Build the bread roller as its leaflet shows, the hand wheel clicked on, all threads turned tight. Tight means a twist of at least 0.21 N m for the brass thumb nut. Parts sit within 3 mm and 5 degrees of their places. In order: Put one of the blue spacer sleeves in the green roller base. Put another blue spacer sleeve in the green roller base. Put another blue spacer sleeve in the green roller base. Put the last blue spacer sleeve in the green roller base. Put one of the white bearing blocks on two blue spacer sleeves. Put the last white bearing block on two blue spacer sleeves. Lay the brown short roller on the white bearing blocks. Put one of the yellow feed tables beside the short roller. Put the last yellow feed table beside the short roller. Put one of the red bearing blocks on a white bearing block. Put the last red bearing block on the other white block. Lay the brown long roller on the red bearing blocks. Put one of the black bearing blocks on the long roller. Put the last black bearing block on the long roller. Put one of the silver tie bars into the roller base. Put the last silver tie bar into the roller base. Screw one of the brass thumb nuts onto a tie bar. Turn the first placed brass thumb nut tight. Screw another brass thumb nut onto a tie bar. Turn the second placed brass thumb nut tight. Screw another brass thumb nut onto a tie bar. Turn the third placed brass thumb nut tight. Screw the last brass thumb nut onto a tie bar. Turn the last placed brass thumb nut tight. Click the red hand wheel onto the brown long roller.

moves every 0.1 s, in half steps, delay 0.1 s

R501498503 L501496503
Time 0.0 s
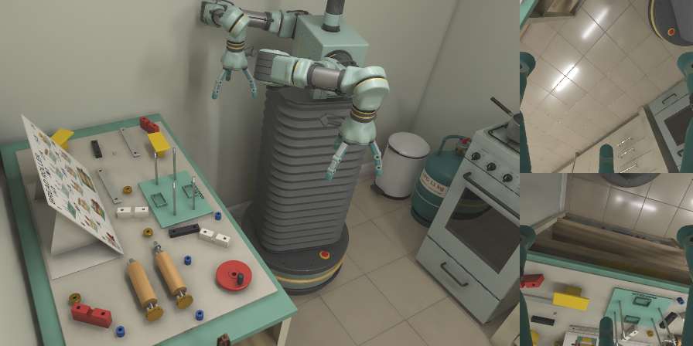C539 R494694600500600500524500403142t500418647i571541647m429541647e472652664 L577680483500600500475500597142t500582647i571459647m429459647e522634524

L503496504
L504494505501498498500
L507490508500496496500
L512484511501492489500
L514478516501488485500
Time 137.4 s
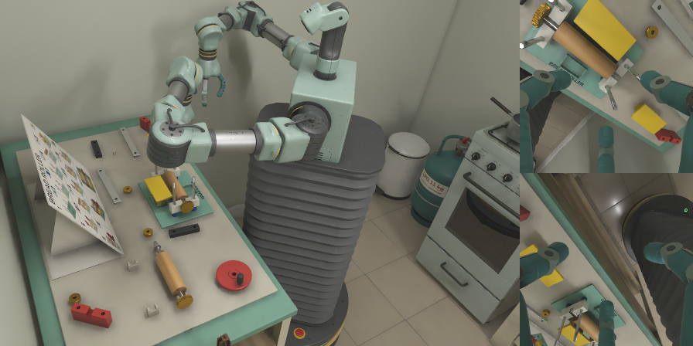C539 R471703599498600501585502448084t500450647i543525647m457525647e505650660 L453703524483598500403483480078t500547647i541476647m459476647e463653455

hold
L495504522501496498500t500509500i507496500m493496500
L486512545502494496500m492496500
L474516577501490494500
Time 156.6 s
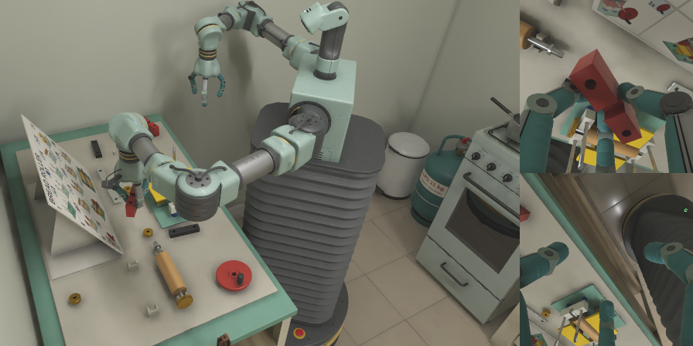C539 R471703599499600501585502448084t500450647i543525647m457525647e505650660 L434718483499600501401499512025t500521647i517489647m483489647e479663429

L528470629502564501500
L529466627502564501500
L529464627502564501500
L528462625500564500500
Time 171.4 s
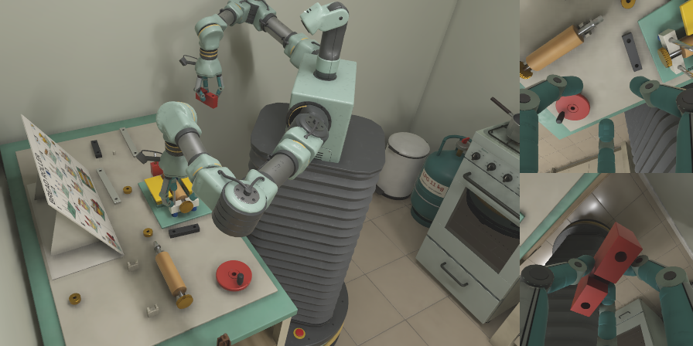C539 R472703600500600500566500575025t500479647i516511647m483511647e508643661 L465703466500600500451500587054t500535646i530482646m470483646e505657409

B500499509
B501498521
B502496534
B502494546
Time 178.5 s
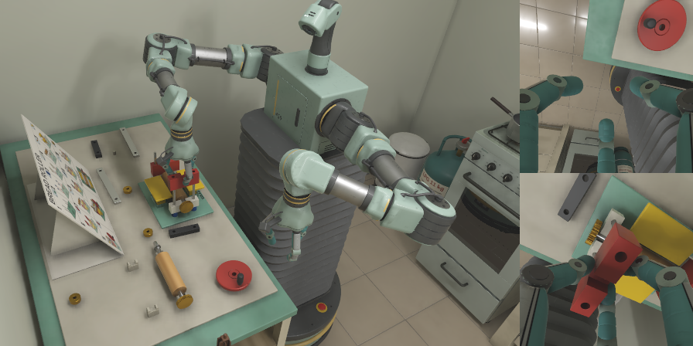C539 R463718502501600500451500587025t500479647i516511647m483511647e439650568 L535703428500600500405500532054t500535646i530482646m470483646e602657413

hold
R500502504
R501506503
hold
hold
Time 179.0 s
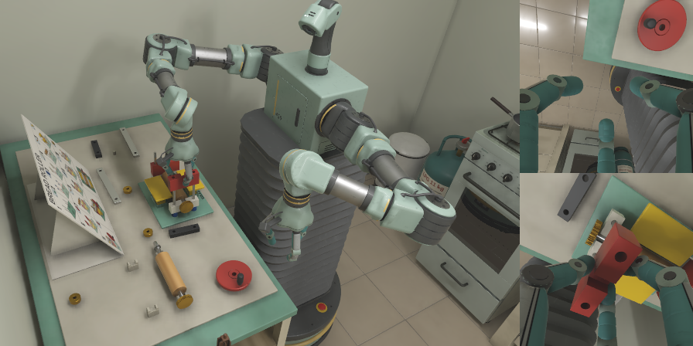C539 R463719502501600500451500587025t500479647i516511647m483511647e439651568 L535703428500600500405500532054t500535646i530482646m470483646e602657413

hold
R501500503
R501516503
R501534503
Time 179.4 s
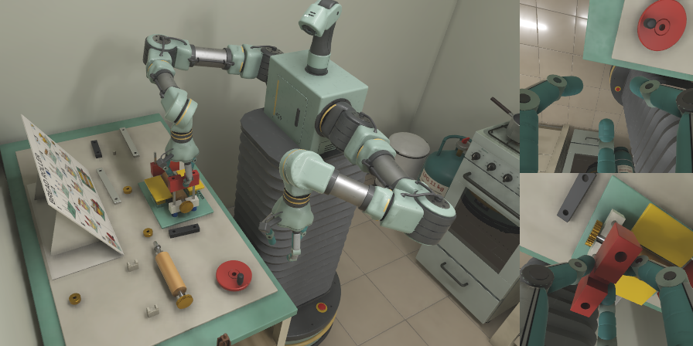C539 R463721502501600500451500587025t500479647i516511647m483511647e439651568 L535703428500600500405500532054t500535646i530482646m470483646e602657413

R501552503
R501560503
R501556503
R501546503
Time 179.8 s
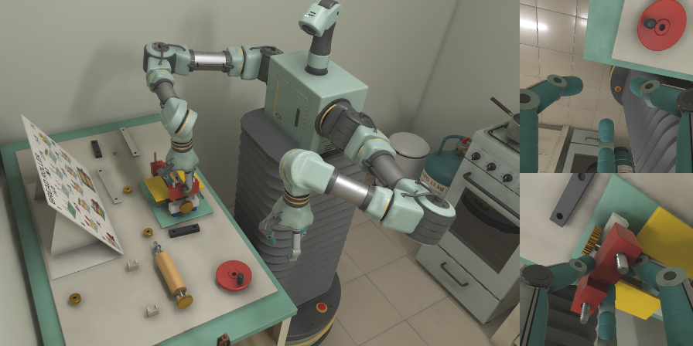C539 R463732502501600501451500587025t500479647i516511647m483511647e438658567 L535703428500600500405500532054t500535646i530482646m470483646e602657413

R501526503
hold
hold
hold
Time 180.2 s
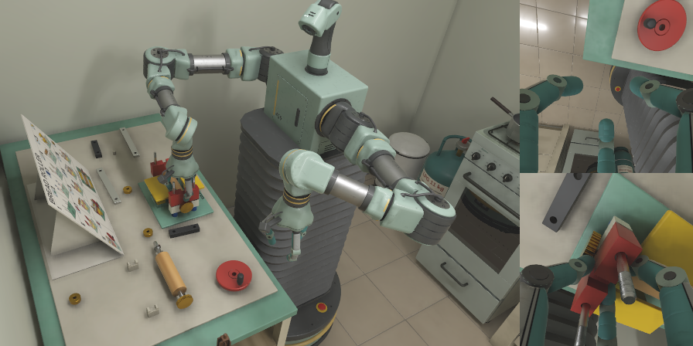C539 R463734502501600500451500587025t500479647i516511647m483511647e438660567 L535703428500600500405500532054t500535646i530482646m470482646e602657413

Rt500502500i494493497m506493497 Lt500505500i504498500m496498500
Rt500501500i498497499m502497499 Lt500512500i510494500m490494500
Rt500500499i501500500m499500500
Rt500499499i502501500m498501500 Li507496500
Rt500498499i503502500m497502500
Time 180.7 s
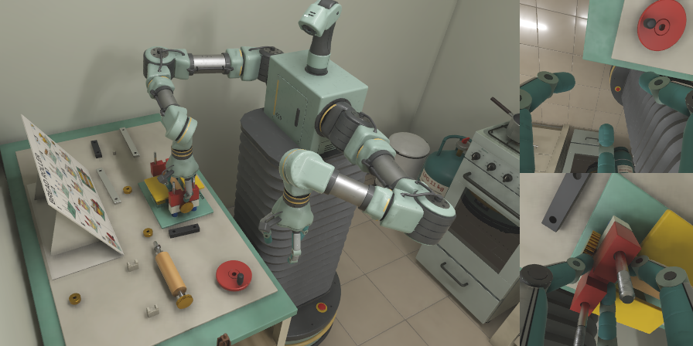C539 R463734502501600500451500587028t500476648i517512647m483512647e438660567 L535703428500600500405500532075t500546646i539477646m461477646e602657413

Rt500497500i504502500m496502500
Rt500490499i512505499m488505499
Rt500490499i512505499m488505499
R501494503m492503500 L498498504
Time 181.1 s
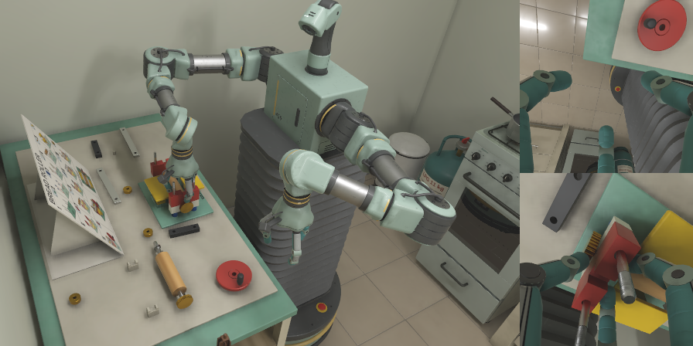C539 R463734502501600500451500587047t500467647i526516646m473516647e438660567 L535703428500600500405500532077t500547646i541476646m460477646e602657413

R501474503i504501500 L478506507500492500500
R501448503m499500500 L452516509500484500500
R500418504 L421526513500474500500
R497402510 L397536517500466500500
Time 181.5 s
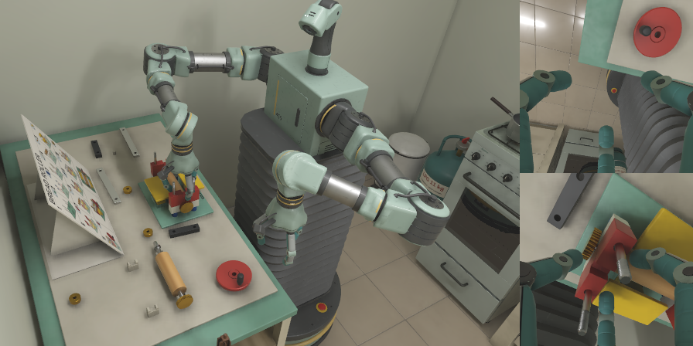C539 R463724502501600500451500587054t500465646i530517646m470517647e438655567 L525707429500600500402500521077t500547646i541476646m460477646e595656411

R487400534 L383542518500460500500
R475408561 L380544519499458502500
R464424592 L379544521497458501500
R457436609 L379542521497458501500
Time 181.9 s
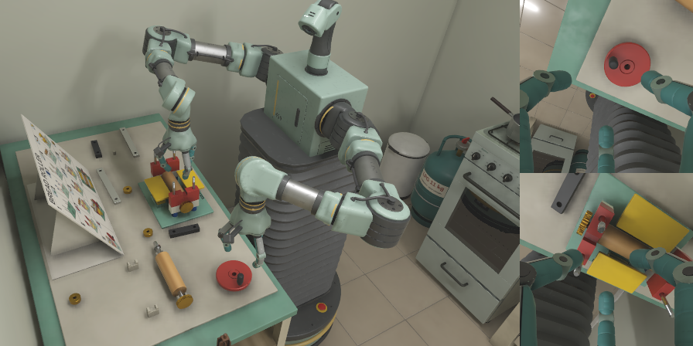C539 R459710511501600500451500587054t500465646i530517646m470517647e438644578 L506714432500600500400500499077t500547646i541476646m460477646e573658410

R455444617 L377544520499458502500
R454448616500500500500 L378544518499456502500
R455448614 L378546518499458502500
R454448616 L381544517499458502500
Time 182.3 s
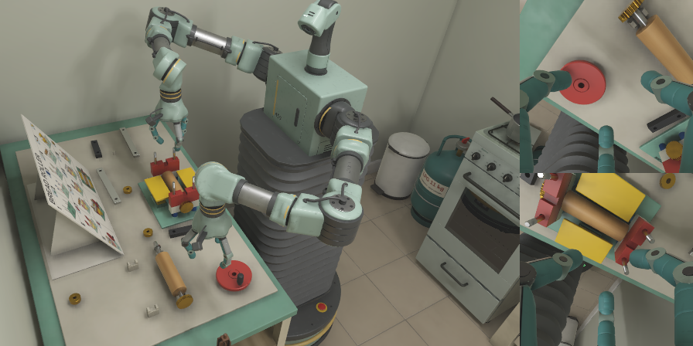C539 R450701531501600499451501587054t500465646i530517646m470517647e438639601 L484722434501600500404501472077t500547646i541476646m460477646e551663414

R454448616 L387548518499460502500
R454448616 L400550516499464502500
R455448614 L434552511499476502500
R455446614 L468548506
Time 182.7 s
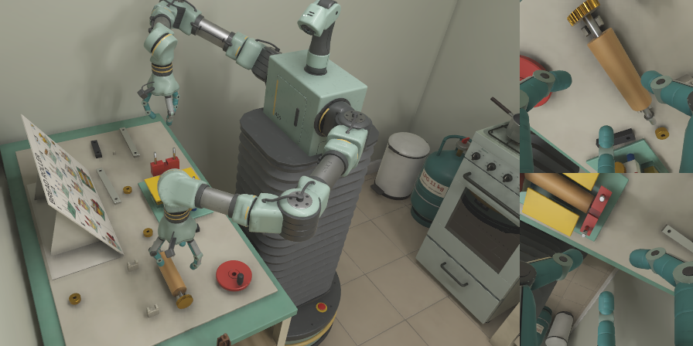C539 R441692552501600499451501587054t500465646i530517646m470517647e443636623 L465732437501600500412501452077t500547646i541476646m460477646e534670421

R455446614 L493532501
R456446612
R456448608501500503500
R458452602
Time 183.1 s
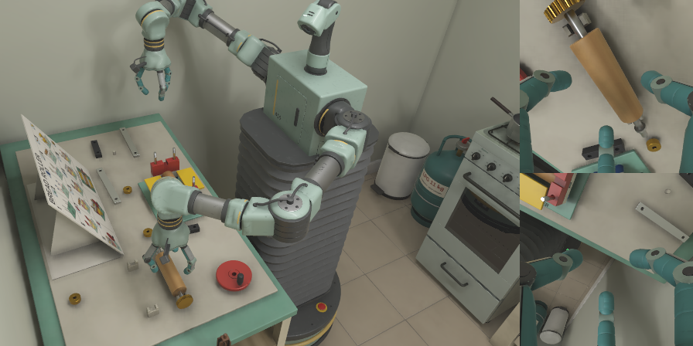C539 R432683572501600499451501587054t500465646i530517646m470517647e451635640 L464736437500600500413500451077t500547646i541476646m460477646e533673422

R466462584
R476472560
R488482532
hold
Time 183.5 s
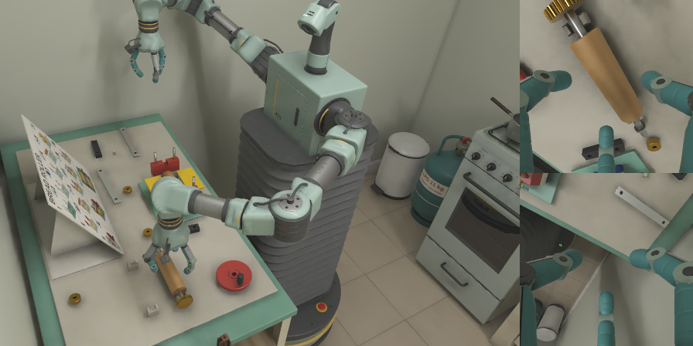C539 R427677584500600499451501587054t500465646i530517646m470517647e456635647 L464736437500600500413500451077t500547646i541476646m460477646e533673422

hold
hold
R503498499500500500500
hold
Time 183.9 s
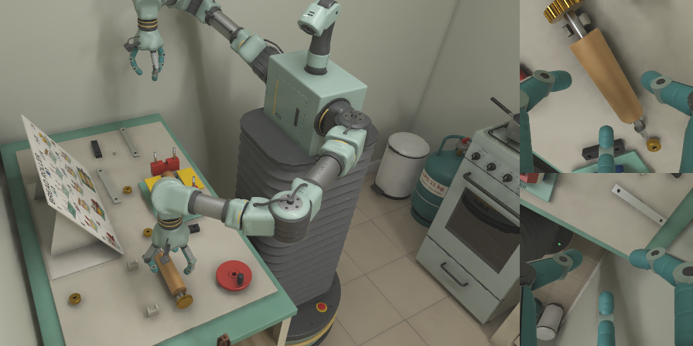C539 R426677585500600500451500587054t500465646i530517646m470517647e456635647 L464736437500600500413500451077t500547646i541476646m460477646e533673422

hold
R504496497 L505498498
R505496496
hold
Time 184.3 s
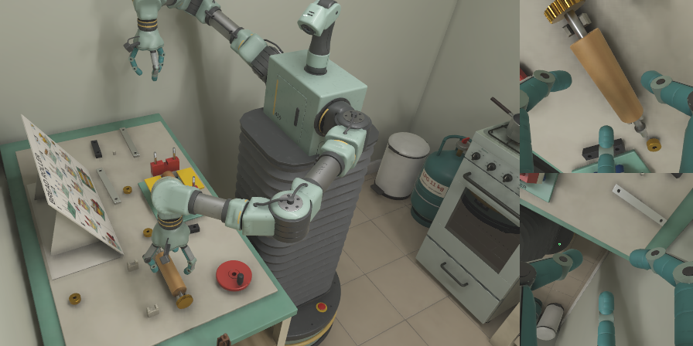C539 R426677584500600499451501587054t500465646i530517646m470517647e456635647 L464736437500600500413500451077t500547646i541476646m460477646e533673422

L503498499
hold
hold
L504514502
L504530505
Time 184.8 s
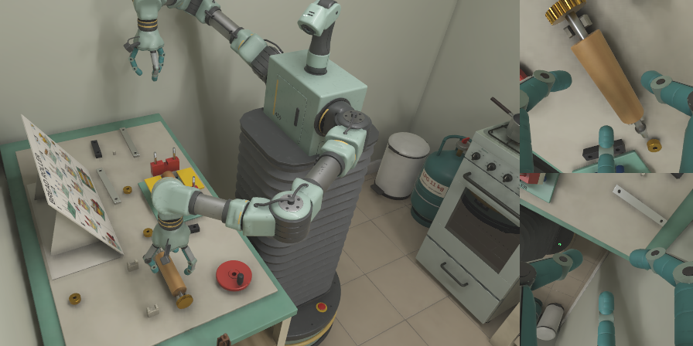C539 R426677584500600499451501587054t500465646i530517646m470517647e456635646 L464737437500600500413500451077t500547646i541476646m460477646e533673422

L504548505
L504550502
L504546502
L503534499
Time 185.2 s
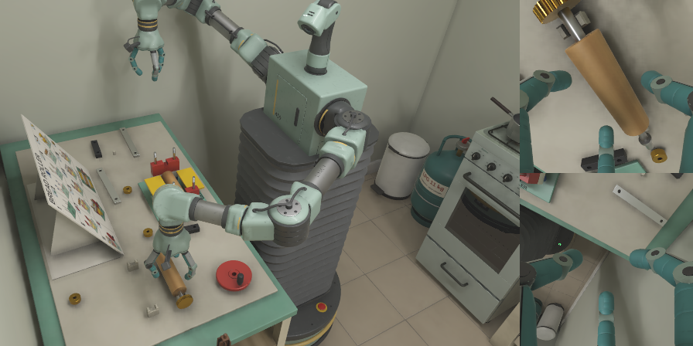C539 R426677584500600499451501587054t500465646i530517646m470517647e456635646 L464745438500600500413500451077t500547646i541476646m460477646e533678423

L503520499
hold
hold
hold
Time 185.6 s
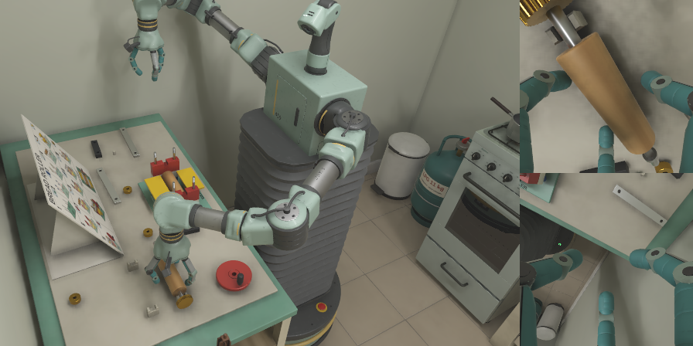C539 R426677584500600499451501587054t500465646i530517646m470517647e456635646 L464748438500600500413500451077t500547646i541476646m460477646e533680423

Lt500489500i492505500m509505500
Lt500481500i488507500m512507500
Lt500484500i488507500m512507500
Li489506500m511507500
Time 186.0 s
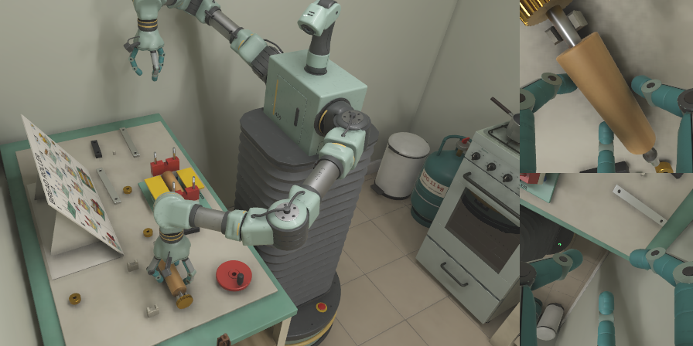C539 R426677584500600499451501587054t500465646i530517646m470517647e456635646 L464748438500600500413500451054t500533647i531481647m470481647e533680423

Lt500491499i489508500m510508500
Lt500487498i490509499m510510499
Lt500483496i489512497m511512497
Lt500479494i489515495m511515495
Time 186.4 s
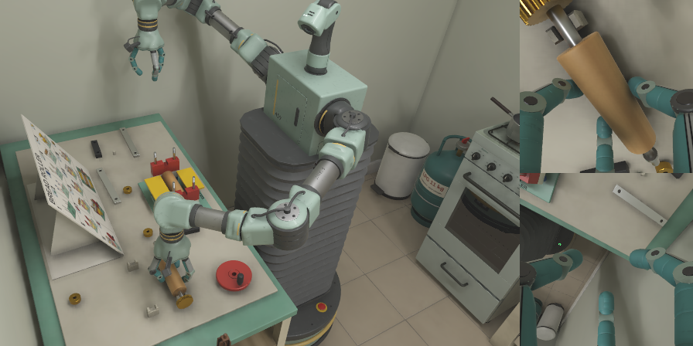C539 R426677584500600499451501587054t500465646i530517646m470517647e456635646 L464748438500600500413500451046t500532648i525482648m475483648e533680423

Lt500476491i489518493m510517493
Lt500474489i492519494m508519494
hold
hold
L502474501t500495498i500504498m500504498
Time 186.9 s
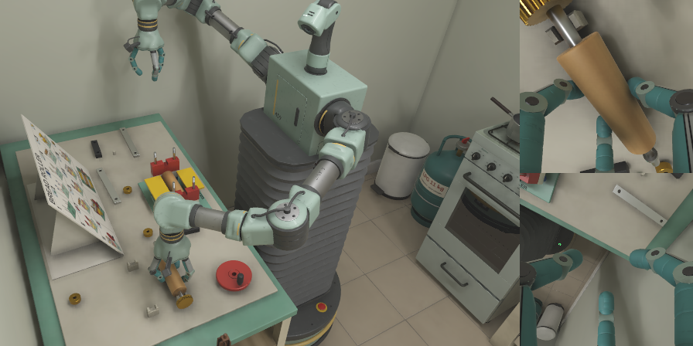C539 R426677584500600499451501587054t500465646i530517646m470517647e456635646 L464748438500600500413500451045t500532648i524483648m476483648e533680423

L503450504t500492497i501506497m500506497
L500422518t500488495i501509496m499508496
L499408538t500483493i500512496m500511496
L496400563t500479492i499514497m500514497
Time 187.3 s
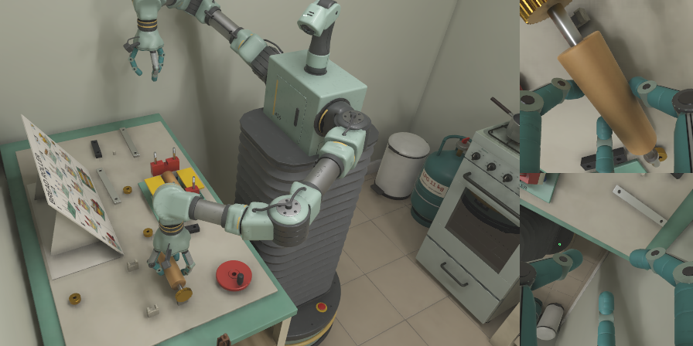C539 R426677584500600499451500587054t500465646i530517646m470517647e456635647 L464736441500600500413500451046t500533647i525484645m475483645e533674422

L495398583t500475490i498516498m501516498
L493398591
L493400596
L493410600
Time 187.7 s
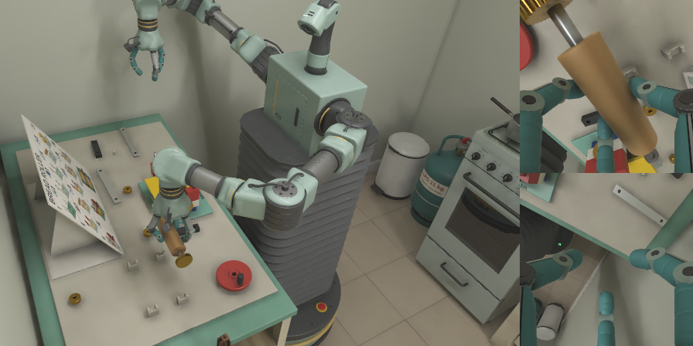C539 R426677584500600499451501587054t500465646i530517646m470517647e456635647 L462720456500600500413500451046t500533647i525484646m475484646e527663426

L493422609
L492446620
L490464628
L490480632
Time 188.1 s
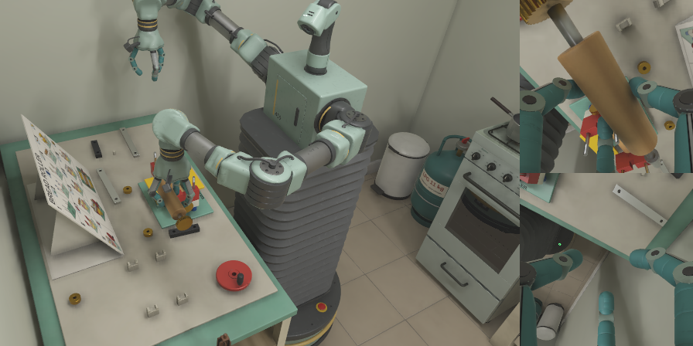C539 R426677584500600499451500587054t500465646i530517646m470517647e456635646 L460709479500600500413500451046t500533647i525484646m475484646e517657435

L490484632
L490480632
L491474630e438498585
L491472626
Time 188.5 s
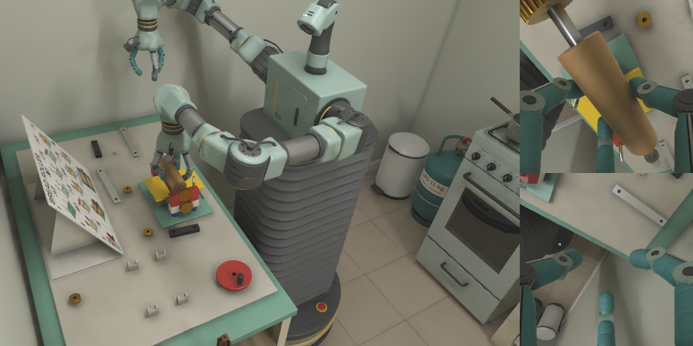C539 R426677584500600499451501587054t500465646i530517646m470517647e456635646 L457706503500600500413500451046t500533647i525484647m475484646e505656449

L493474618
L495488588
L498504555
L501510523
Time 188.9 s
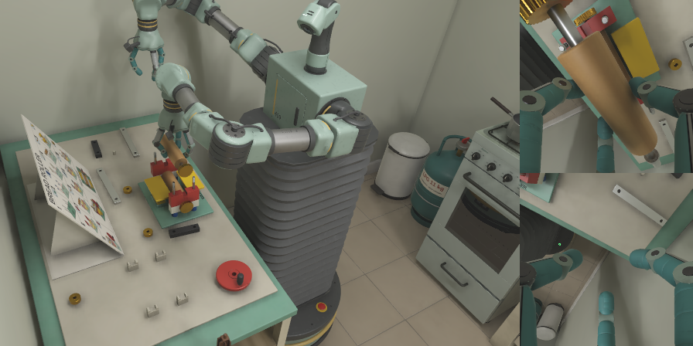C539 R426677585500600499451501587054t500465646i530517646m470517647e456635646 L456705518500600500413500451046t500533647i525484647m475484646e497655461

hold
hold
L503496499
hold
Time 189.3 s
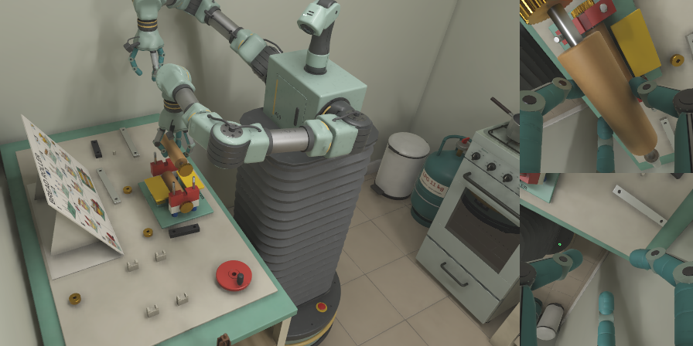C539 R426677584500600499451500587054t500465646i530517646m470517647e456635646 L456706519500600500413500451046t500533647i525484647m475484646e497656462

L502500501
L504518500
L504544500
L505570498
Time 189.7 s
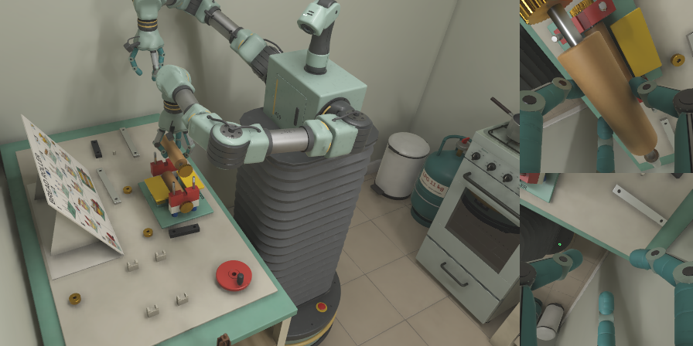C539 R426677584500600499451501587054t500465646i530517646m470517647e456635646 L456709519500600500413500451046t500533647i525484647m475484646e497659462

L503584499
L504576500
L504558500
L504532500
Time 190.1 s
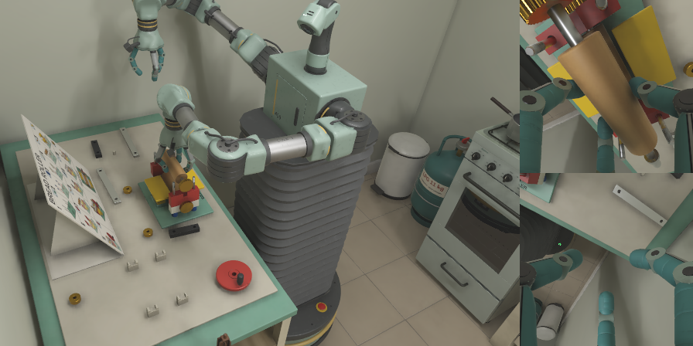C539 R426677584500600499451501587054t500465646i530517646m470517647e456635646 L456724519500600500413500451046t500533647i525484647m475484646e497668462

hold
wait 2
L503496499
L503500499
L503504499
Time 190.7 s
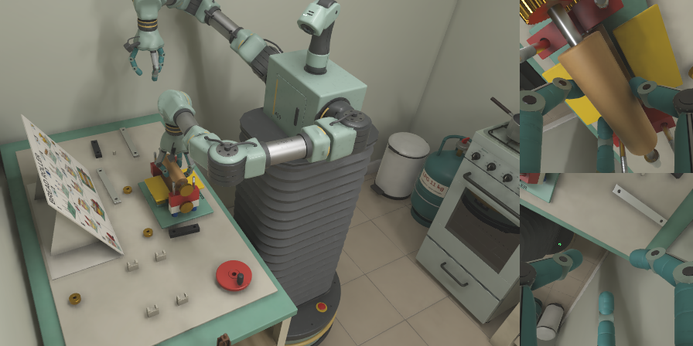C539 R426677584500600499451501587054t500465646i530517646m470517647e456635646 L456725519500600500413500451046t500533647i525484647m475484646e497670461

L503508499
L503510499
L503510499
L504510500
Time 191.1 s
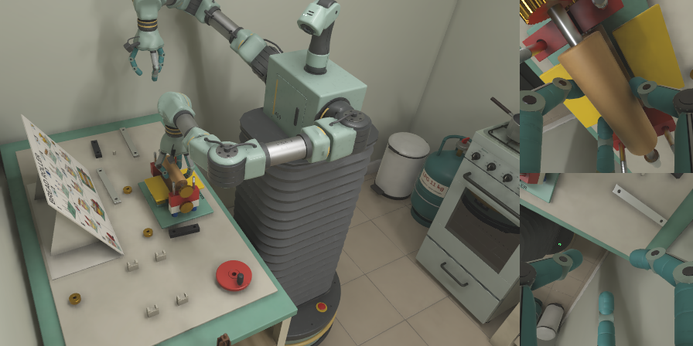C539 R426677584500600499451501587054t500465646i530517646m470517647e456635646 L456728519500600500413500451046t500533647i525484647m475484646e497671462

L504508500
L503508499
L503508499
L503510499
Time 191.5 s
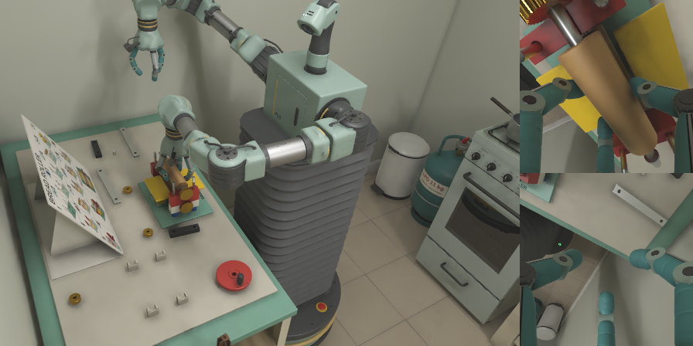C539 R426677584500600499451501587054t500465646i530517646m470517647e456635646 L456730519500600500413500451046t500533647i525484647m475484646e497673462

L503510499
L503508499
L503504499
hold
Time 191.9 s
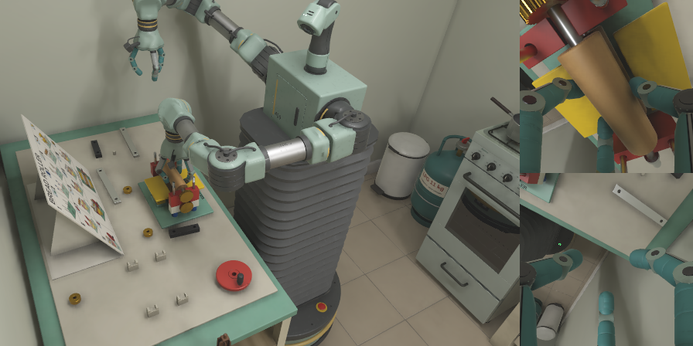C539 R426677584500600499451501587054t500465646i530517646m470517647e456635646 L456732519500600500413500451046t500533647i525484646m475484646e497674462

hold
L503500499t500497500i500501500m500501500
Lt500499500i499500500m501500500
Lt500501500i501500500m499500500
R505498496 L504496500t500502500i503500500m497500500
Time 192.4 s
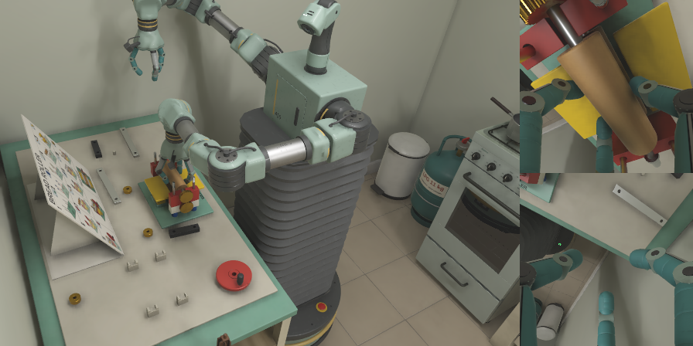C539 R426677584500600499451501587054t500465646i530517646m470517647e456635646 L456732519500600500413500451049t500535647i525482647m475482646e497674462

R509504478 L503476499t500503500i504499500m496499500
R518512453 L503450499t500507499i510496500m491497500e496474503
R527520422500502500500 L504422497t500514499i516493500m484493500e497456501
R536528399500504500500 L508406493t500509499i512495500m488495500
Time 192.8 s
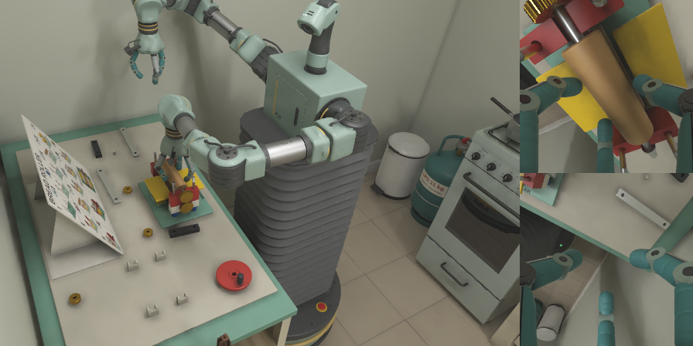C539 R428679577500600500451500587054t500465646i530517646m470517647e453634642 L456726519500600500413500451066t500543647i535479647m466479647e497670461

R542532384 L525410468i506497500m493497500
R544536381500504500500 L546428438
R543534378 L563452413t500499500
R544534376500504500500 L572468400
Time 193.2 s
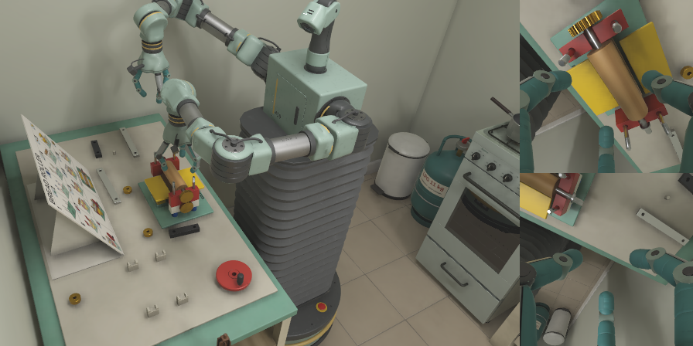C539 R436687554500600500453500588054t500465646i530517646m470517647e445633626 L464712508499600500413499451078t500547646i540476647m459477647e502661452

R541534377 L576478397
R540536379497504501500 L577480398
R541536382497504501500 L576480397e583498413
R541536382 L576482397e590494418
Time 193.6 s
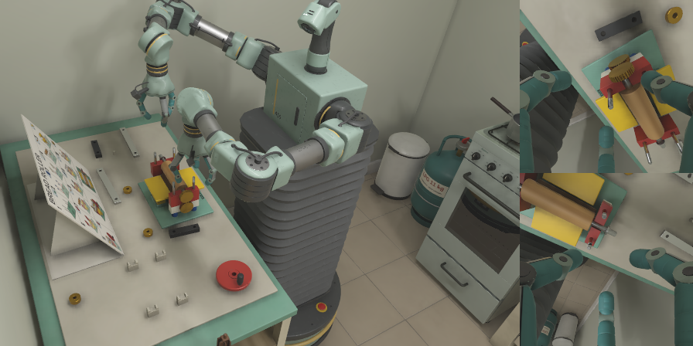C539 R443693534500600500455500589054t500465646i530517646m470517647e439635605 L475709492499600500413499451078t500547646i540476647m459477647e516659435

R542534380500504500500 L576484397e597494422
R543534378 L576482397e603490427
R542534380497504501500 L576482397
R542536380497504501500 L576482397
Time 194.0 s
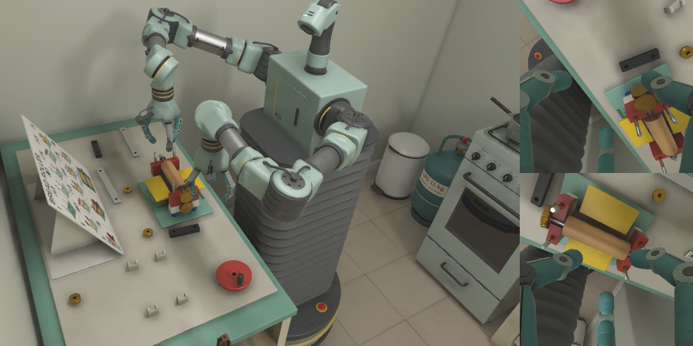C539 R450699512500600500457500590054t500465646i530517646m470517647e439638582 L489706473499600500413500451078t500547646i540476647m459477647e535658421

R541534382 L573482403
R540536383500502500500 L569484410
R537548389500504500500 L556488427
R534564400 L540490449
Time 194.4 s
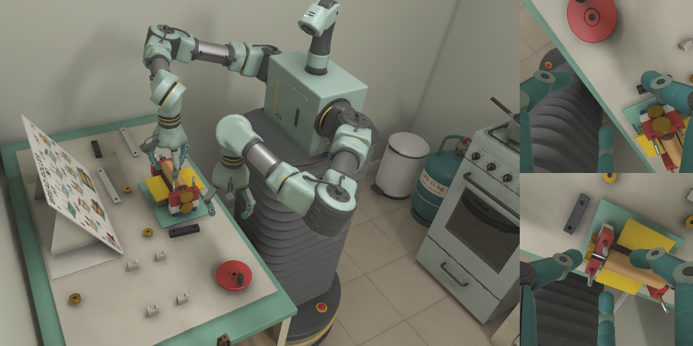C539 R457707491500600501459500591054t500465646i530517646m470517647e443643560 L501704456499600500413500451078t500547646i540476647m459477647e555656413

R523588429497504501500 L520492474
R515608458497504501500 L506494492
R506618485
R502616496
